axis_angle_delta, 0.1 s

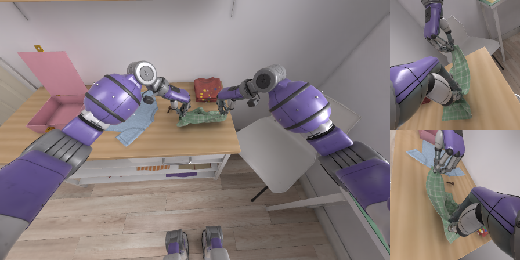R 534 -162 889, 0 0 -100, 67 74 0, 0, tips 15 36 125, 21 49 125, 6 52 126, -12 48 122. L 538 16 889, 0 0 -100, -19 98 0, 0, tips 15 -41 123, 22 -51 126, 5 -49 124, -13 -47 122. Base. Head -5 55. Camera 156 -6 1308, 57 -5 -82, -9 -100 0

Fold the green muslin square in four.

right position: 0.9 -0.2 2.0; rotation: 0.02 -0.06 1.00 0.7; gripper: 0.0; thumb: 0.6 4.3 -2.5; index: -0.4 -2.6 -1.5; middle: -0.1 -1.4 -0.8; ring: 0.0 0.1 0.0
left position: 0.8 0.1 2.0; rotation: 0.00 -0.02 1.00 1.7; thumb: 0.7 -3.8 -2.3; index: -0.4 2.7 -1.4; middle: 0.0 1.0 -0.6; ring: 0.0 -0.1 0.0
base: 0.0 0.0 0.0
